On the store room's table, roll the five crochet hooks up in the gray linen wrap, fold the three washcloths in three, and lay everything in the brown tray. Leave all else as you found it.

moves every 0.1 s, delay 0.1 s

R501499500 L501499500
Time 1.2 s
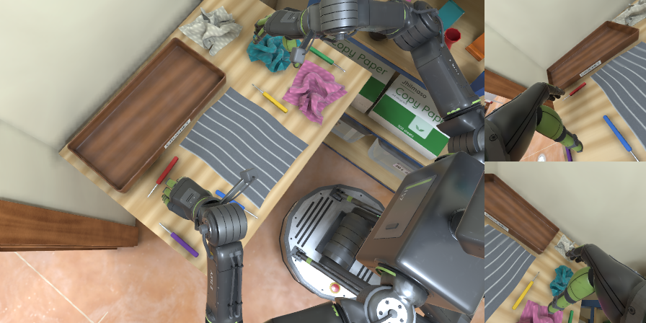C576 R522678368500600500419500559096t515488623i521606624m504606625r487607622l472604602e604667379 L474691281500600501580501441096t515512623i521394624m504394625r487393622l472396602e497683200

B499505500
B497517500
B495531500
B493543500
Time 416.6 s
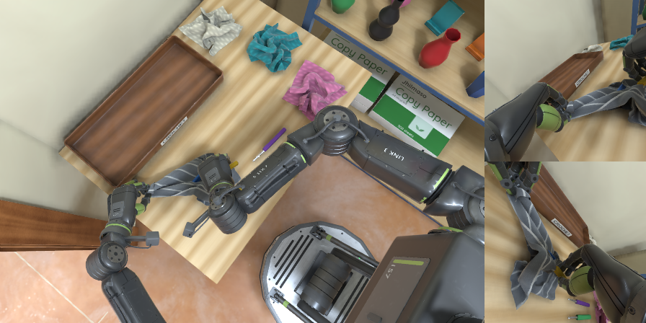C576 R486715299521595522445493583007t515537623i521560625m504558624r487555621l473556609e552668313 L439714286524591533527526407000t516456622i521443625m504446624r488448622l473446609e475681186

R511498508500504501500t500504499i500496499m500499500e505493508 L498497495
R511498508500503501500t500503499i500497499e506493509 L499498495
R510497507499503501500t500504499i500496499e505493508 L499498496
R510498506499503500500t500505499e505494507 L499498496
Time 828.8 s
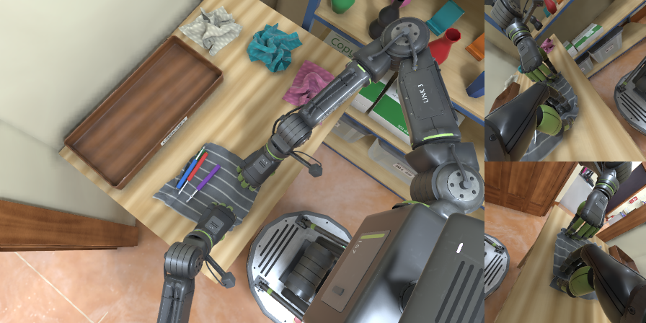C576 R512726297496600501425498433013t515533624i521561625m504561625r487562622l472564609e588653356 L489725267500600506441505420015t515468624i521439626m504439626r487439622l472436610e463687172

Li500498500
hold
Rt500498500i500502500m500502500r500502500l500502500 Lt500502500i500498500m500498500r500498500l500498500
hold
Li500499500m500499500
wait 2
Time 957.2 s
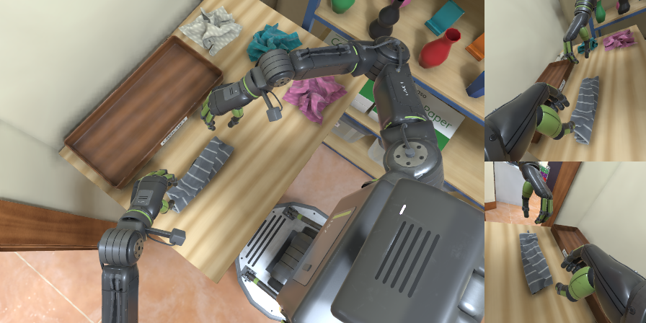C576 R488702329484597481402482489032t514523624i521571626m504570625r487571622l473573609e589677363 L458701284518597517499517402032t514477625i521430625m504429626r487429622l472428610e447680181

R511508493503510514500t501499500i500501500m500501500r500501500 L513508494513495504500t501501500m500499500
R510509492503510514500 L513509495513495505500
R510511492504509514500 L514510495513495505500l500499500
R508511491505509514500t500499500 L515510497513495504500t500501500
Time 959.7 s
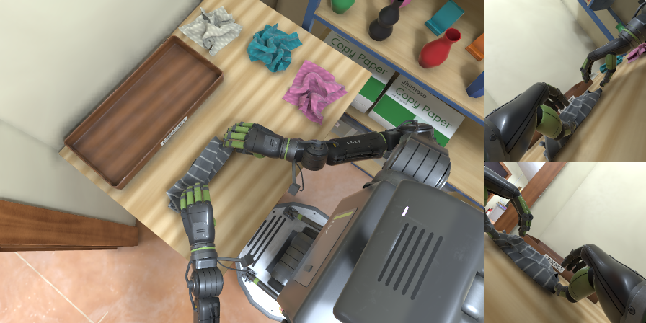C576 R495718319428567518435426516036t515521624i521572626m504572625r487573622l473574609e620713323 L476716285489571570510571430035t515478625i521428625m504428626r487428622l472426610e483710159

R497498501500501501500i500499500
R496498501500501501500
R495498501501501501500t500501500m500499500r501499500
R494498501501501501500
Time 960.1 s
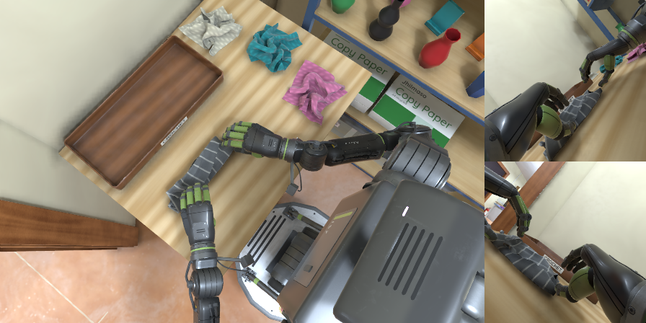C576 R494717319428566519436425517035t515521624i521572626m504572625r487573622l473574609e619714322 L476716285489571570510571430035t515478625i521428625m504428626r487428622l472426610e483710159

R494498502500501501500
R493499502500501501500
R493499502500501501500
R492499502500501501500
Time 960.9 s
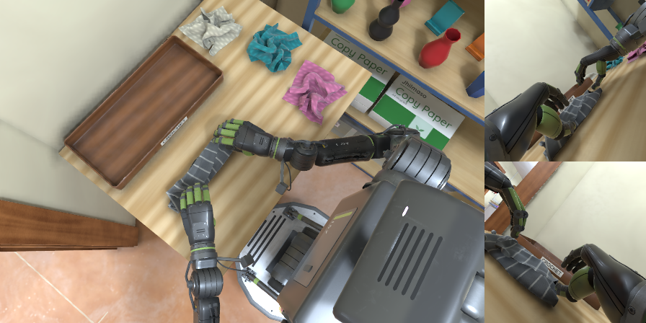C576 R488717321427564521438424518034t515522624i521571626m504571625r488572622l473574609e612717321 L476716285489571570510571430035t515478625i521428625m504428626r487428622l472426610e483710159

R492502503
R493502503
R493502503
R493502504
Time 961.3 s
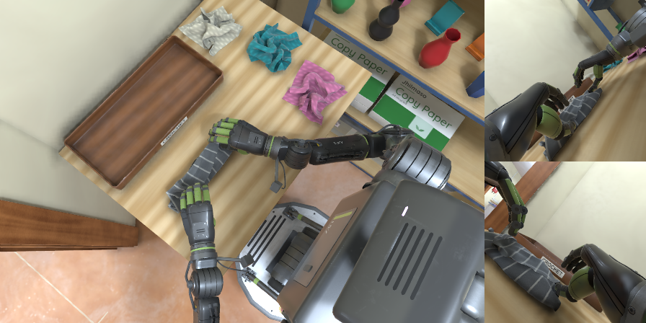C576 R484718322427565521438424518034t515522624i521571626m504571625r488572622l473574609e609718322 L476716285489571570510571430035t515478625i521428625m504428626r487428622l472426610e483710159

R493501503i500498500r500496500l500496500
R494501503i500499500r500499500l500499500
R494500503i500498500r500497500l500496500
R496498502t500505499i500497499m500498499r500495500l500495500
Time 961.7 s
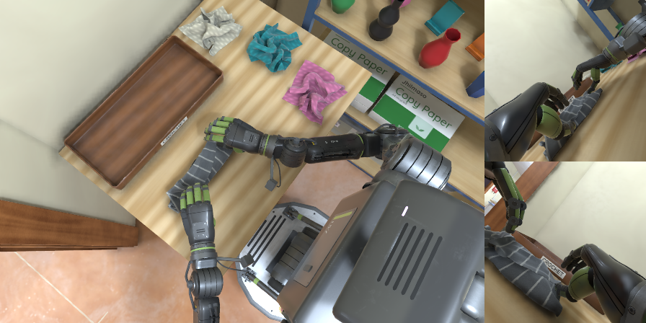C576 R481719324427565521438424518033t515522624i521570626m504571625r488570622l473572609e606719322 L476716285489571570510571430035t515478625i521428625m504428626r487428622l472426610e483710159

R497497502t500502500i500499500m500498500r499500500l499500500
R499496501t500504500i500497500m500499500r500496500l500496500e498498505
R500496500t500507499i500495499m500498500e498498505
R500497500t500499500i500501500m500499500r500502500l500502500e499499502
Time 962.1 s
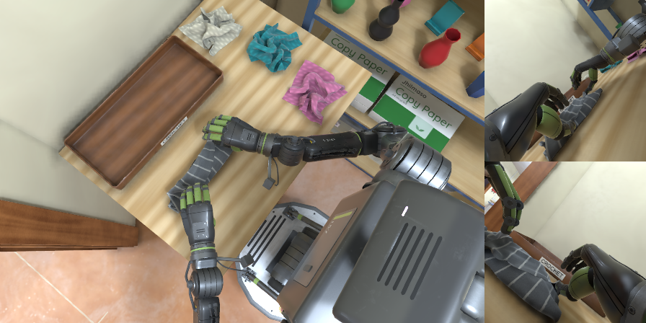C576 R480717324427564521438424518028t515526624i521568626m504570625r488567622l473569610e605719324 L476716285489571570510571430035t515478625i521428625m504428626r487428622l472426610e483710159

Re499500500
Rm500501500 L500499500
hold
hold
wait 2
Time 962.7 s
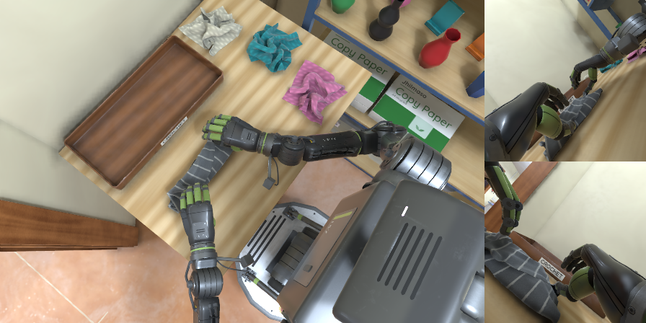C576 R480717324427564521438424518030t515524624i521569626m504570625r487570622l472572610e604719324 L476716285489571570510571430035t515478625i521428625m504428626r487428622l472426610e483710159

R499500501
hold
R500499500
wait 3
R498500501498501495500
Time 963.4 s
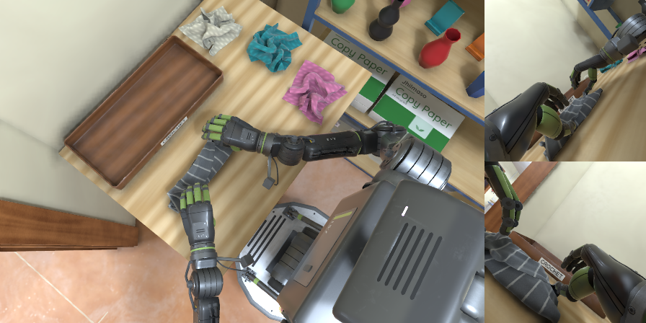C576 R480717324427564521438424518030t515524624i521569626m504570625r487570622l472572610e604719324 L476716285489571570510571430035t515478625i521428625m504428626r487428622l472426610e483710159

R497500502497502489500i500499500r500497500l500497500
R496500502496503486500t500504500i500497500m500499500r500494500l500494500
R496502502495503485500t500503500m500497500r500498500l500498500
R497502501495502484500t500504500m500499500r500497500l500497500
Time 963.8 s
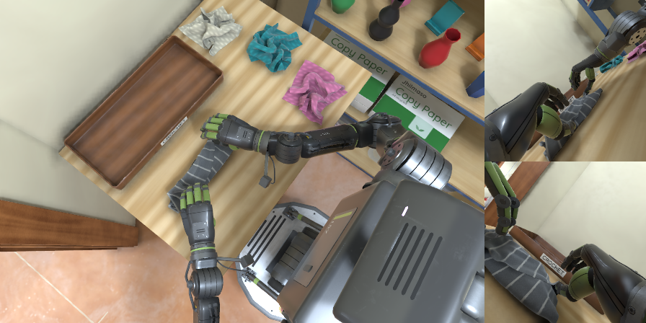C576 R479718325436574521429433523029t515525624i521568626m504570625r487567622l472569610e599716331 L476716285489571570510571430035t515478625i521428625m504428626r487428622l472426610e483710159

R497501501495502484500i500498500m500496500r500500499l500500499e474490519
R498501501494502484500t500502500i500497500m499500500r500496500l500496500
R498502501494502485500t500503500i500497500m500496500r500498500l500498500
R499501500495502486500m500499500r500496500l500496500
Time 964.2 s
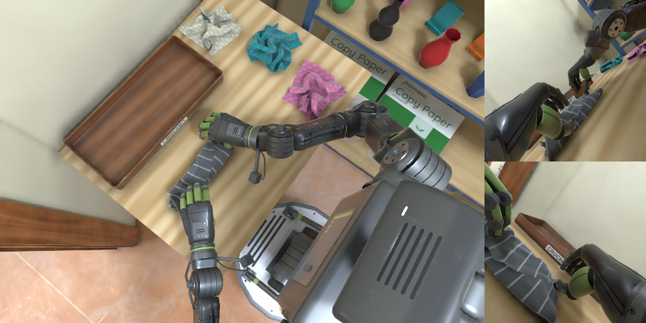C576 R479720325458590515416456531022t515529624i521565626m504567625r487564622l472566609e586712339 L476716285489571570510571430035t515478625i521428625m504428626r487428622l472426610e483710159

R500500500496502488500t500507499i500496499m500498500r500497500l500497500
R500500500496502491500t500499500i500499500r500496500l500496500
R501501500497501493500t500503499i500497499m500499500r500497500
R502500500498500495500t500501501i500497500m500496500r500499500
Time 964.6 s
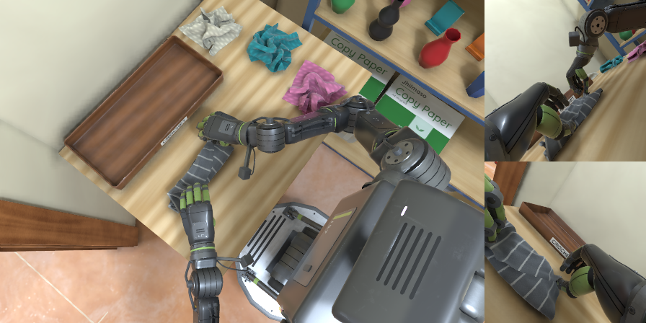C576 R479721325474596510411472535016t515532624i521562625m504565625r487560622l472562609e578710340 L476716285489571570510571430035t515478625i521428625m504428626r487428622l472426610e483710159

R502500499i500496500m500495500r500498500l500498500
R502499499500500499500t500502501
R503500499t500504500i500496500m500495500r500494500l500495500
R503499499t500505500i500496500m500495500r500494500l500495500
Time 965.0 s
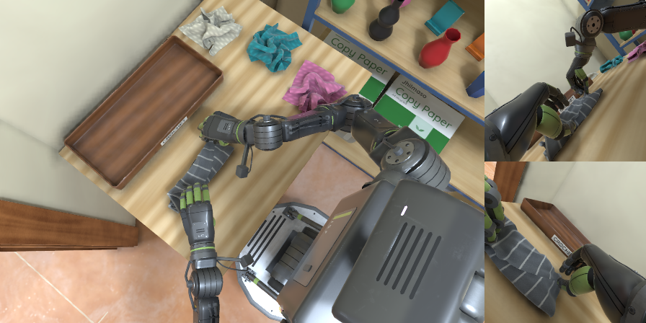C576 R480721325477597509410476535010t515534624i521558625m504560625r487558622l472560609e578710341 L476716285489571570510571430035t515478625i521428625m504428626r487428622l472426610e483710159

R502500499t500505500i500496500m500495500r500494500l500494500
Rt500505500i500495500m500495500r500494500l500494500
Rt499505500i500495500m500495500r500495500l500494500
R501499500t499505500i500495500m500495500
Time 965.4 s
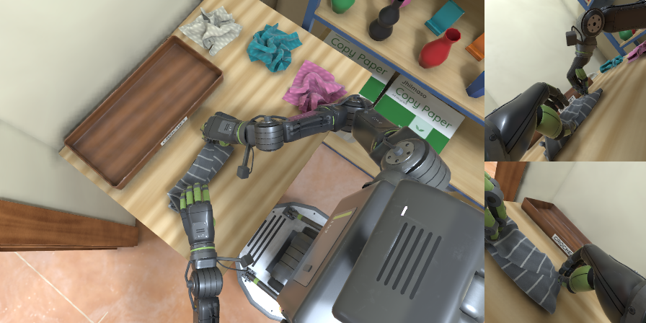C576 R480721325477597509410476535000t516540625i521553626m504554625r487550622l472552610e578710341 L476716285489571570510571430035t515478625i521428625m504428626r487428622l472426610e483710159

Rt500506500i500494499m500495500
Rt500506499m500495500
Rt501507497m500498499
Rt502516495i499491497m501495498
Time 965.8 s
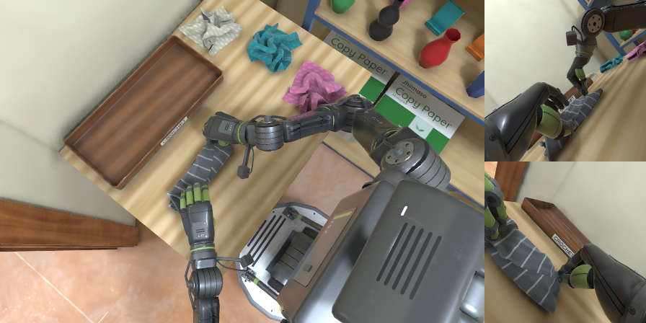C576 R481721325477597509410476535000t514541626i521550626m504549626r487547622l472549609e578710341 L476716285489571570510571430035t515478625i521428625m504428626r487428622l472426610e483710159

Rt502521493i499489495m501495497
hold
R501497499i498489496
R501495499
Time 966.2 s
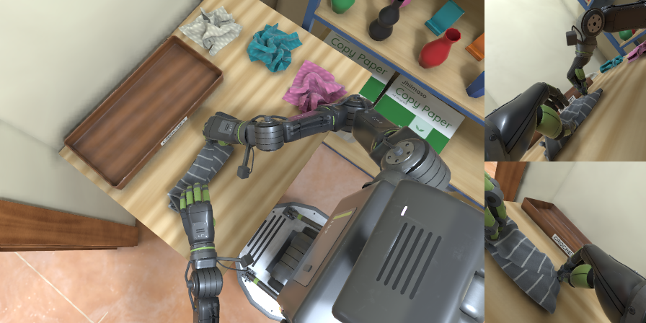C576 R481721325478597509410476535000t515544625i523550625m504549626r487547622l472549609e578710341 L476716285489571570510571430035t515478625i521428625m504428626r487428622l472426610e483710159

R501494499t502517494
R501493499
R501492499
R501491499
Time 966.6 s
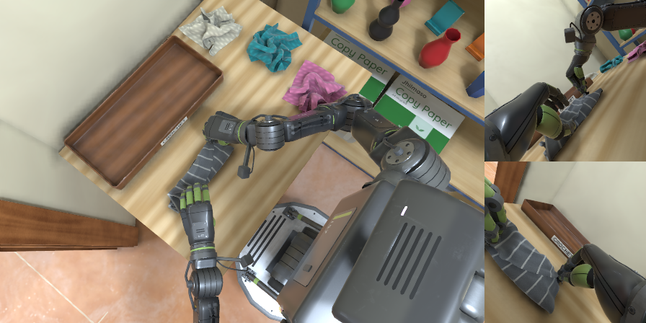C576 R481719324477597509410476535000t514544625i522551626m504549626r487547622l472549609e578710341 L476716285489571570510571430035t515478625i521428625m504428626r487428622l472426610e483710159

R502491498
R502491498500500501500
R502492498500500502500
R502493498501500502500t501499499i499500499m500502499r500503500l500504500
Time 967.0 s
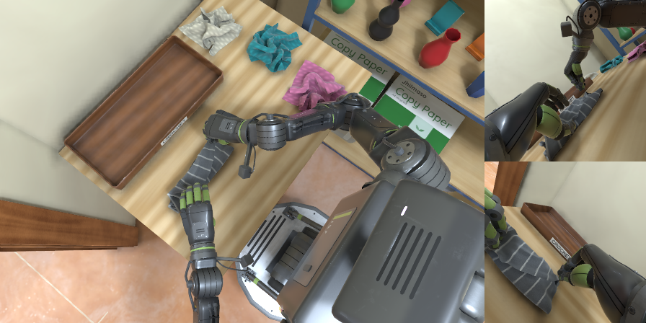C576 R481716324477597509410475535000t514544625i522551626m504549626r487547622l472549609e576709341 L476716285489571570510571430035t515478625i521428625m504428626r487428622l472426610e483710159

R502494498
R502495498501500501500
R501497499500500501500t501504498i499496499m500499500
Rt501506498
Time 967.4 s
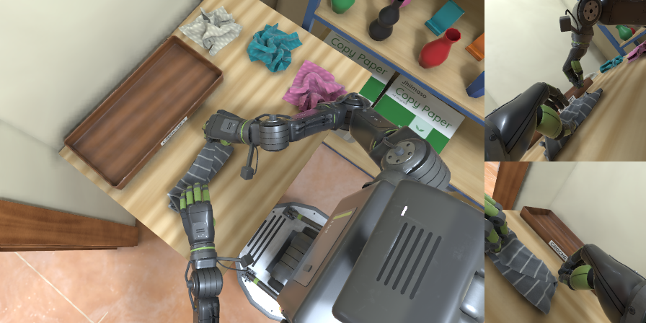C576 R482713323475596510410473535000t515542625i522552625m504551625r487550622l473552609e576709342 L476716285489571570510571430035t515478625i521428625m504428626r487428622l472426610e483710159

hold
Rt501505499
Rt501504499
Ri500497499
Rt501503499
Ri500498499
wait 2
Rt500504498i500497499
hold
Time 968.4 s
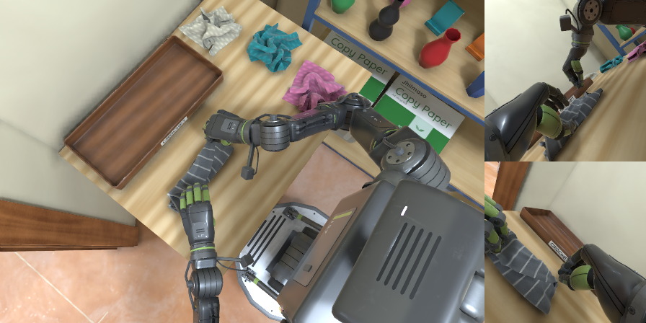C576 R482713323474596510410473535000t514542624i522552626m504550625r487550622l472553609e576709341 L476716285489571570510571430035t515478625i521428625m504428626r487428622l472426610e483710159

hold
Rt501505499i499497499
R501499500 L501499501t500502500i500499500m500499500r500499500l500498500
R502499502 L503500505500498500500
R504499504t501504498 L504501509500495500500t500503500i500498500m500498500r500497500l500497500
R505499506i500497499 L505502512500493500500i500498500
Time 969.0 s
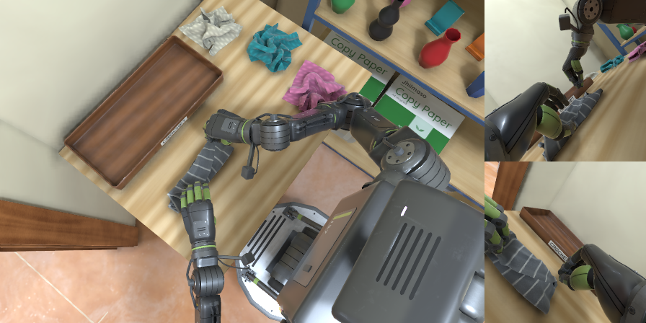C576 R482713324475596510410473535000t514543624i521552626m504550625r487550622l472553609e577709342 L476716287488571570512571430038t515480625i521427625m504427626r487427622l472424610e484712161

R506499507 L505503515500492500500t500502500i500497500m500498500r500497499l501498500
R507500508 L504503517500492500500
R507500508 L503503518500493500500t500502500m500498500l500498500
R507500508 L502503519500495500500
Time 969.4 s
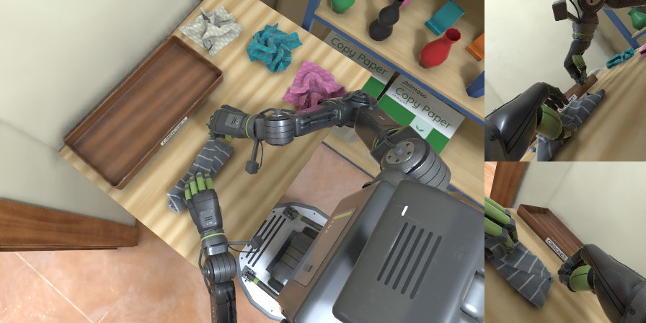C576 R485714327474596510410473535000t515543624i522552626m504550625r487550622l472553609e580708343 L477718293480571568520571432042t515482625i521424625m504425626r487424621l473422610e495721170

R507499508 L501503518500497500500t500501500
R506499508 L500501517
R505500507 L499501515
R504500505 L498501512
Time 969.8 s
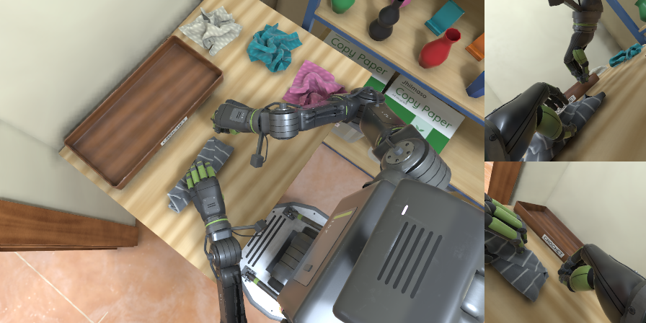C576 R487714331474596510410473535000t515543624i522552626m504550625r487550622l472553609e586706345 L477719302478571567523571433044t515483625i521424625m504423626r487423621l472421610e500726181

R503500504 L498500508
R502499502 L498500504
R501499500
L500499499
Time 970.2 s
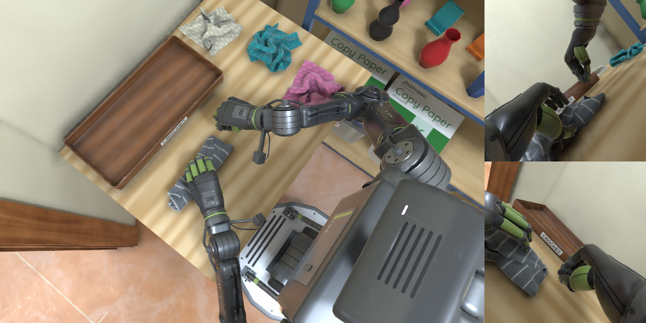C576 R488714332474596510410473535000t515543624i522552626m504550625r487550622l472553609e587705346 L477720304478571567522571433044t515483625i521424625m504423626r487423621l472421610e500727184

Rt500504499
hold
hold
hold
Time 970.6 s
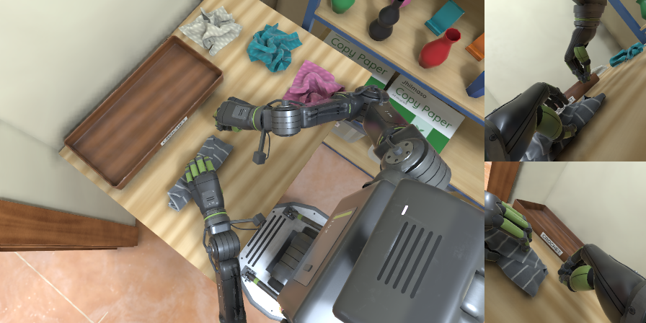C576 R488714332474596510410473535000t514543624i522552626m504550625r487550622l472553609e587705346 L477719304478571567523571433044t515483625i521424625m504423626r487423621l472421610e500727184

hold
hold
hold
L500499499
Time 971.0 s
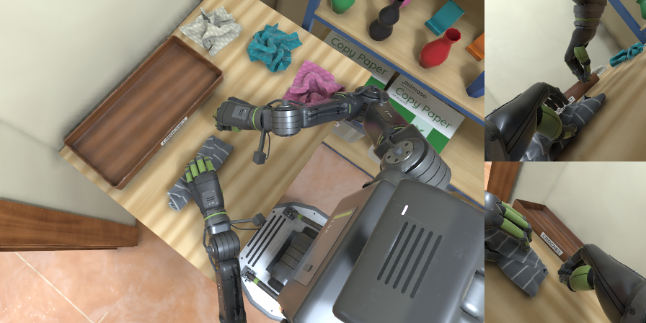C576 R488714332474596510410473535000t514543624i522552626m504550625r487550622l472553609e587705346 L477719304478571567523571433044t515483625i521424625m504423626r487423621l472421610e500727184

hold
hold
hold
L499499499
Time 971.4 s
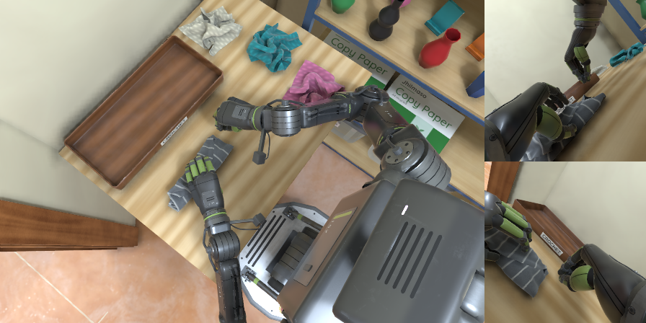C576 R488714332474596510410473535000t514543624i522552626m504550625r487550622l472553609e587705346 L477719304478571567523571433044t515483625i521424625m504423626r487423621l472421610e500727183

L498498500e495498500
L496497500e493498501
L496497500l500501500e494499501
Re501498503 L496497501e495499502
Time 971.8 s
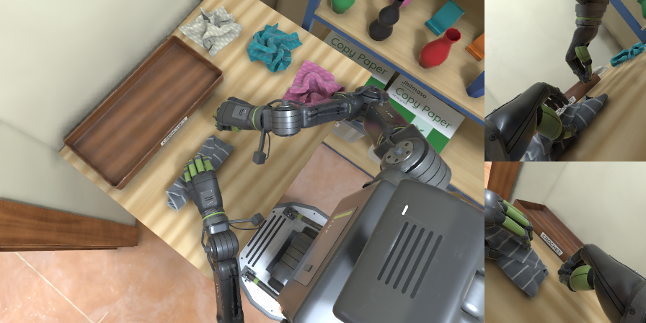C576 R488714332474596510410473535000t514543624i522552626m504550625r487550622l472553609e587705346 L476719304478571567522571433044t515483625i521424625m504423626r487423621l472421610e498726183

L496497501t500499500i500501500m500501500r500501500e496499502
L497497500e497499502
L498497500e497500501
Le498500501
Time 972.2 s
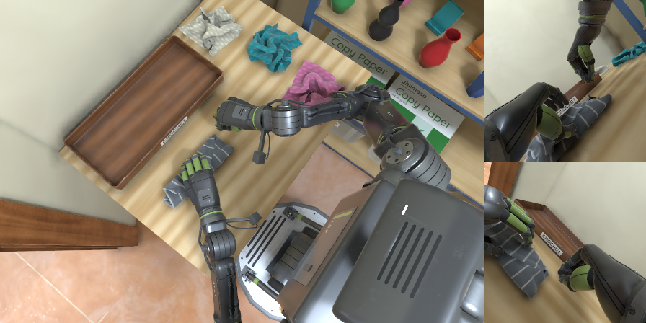C576 R488714332474596510410473535000t514543624i522552626m504550625r487550622l472553609e587705346 L474718305478571567522571433043t515482625i521425625m504424626r487424621l472422610e496726184

hold
hold
L500500499500499500500t500497499i500502499m500502499r500507500l500507500
L501501498499498500500t500493499i500504499m500503499
L501501498498497500500t500498500i500501500m500501500
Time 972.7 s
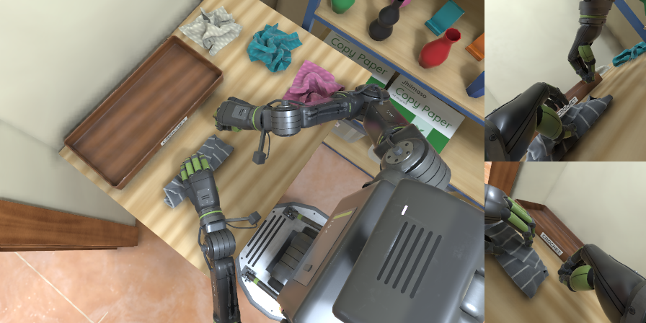C576 R488714332474596510410473535000t514543624i522552626m504550625r487550622l472553609e587705346 L474718305477571567523570433040t515481624i521426625m504425625r487428621l472425610e497726185

L501500498498498499500t500496500i500502500m500501500
L500500498498498499500i500503500m500504500
L500501498497497499500t500496500i500504500m500505500r500501500l500502500
L500501499496497498500t500497500m500505500
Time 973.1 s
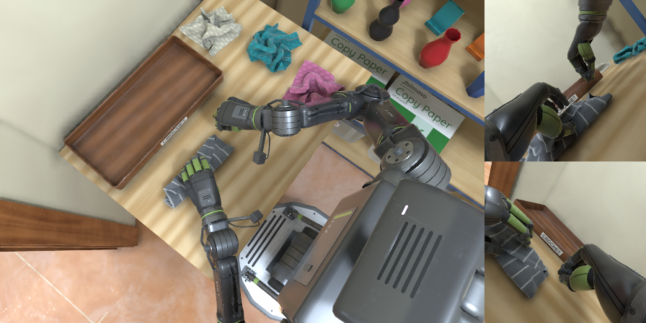C576 R488714332474596510410473535000t514543624i522552626m504550625r487550622l472553609e587705346 L474719304476573563526568431033t515476624i521429625m504428625r487431621l472429610e499727186

L501501500495497498500t500497500i500503500m500505500r500503500l500503500
L501501500493496497500t500497500i500504500
L500501499492496497500t500497500m500504500r500504500l501503500
L500500499494497498500t500497500i500503500
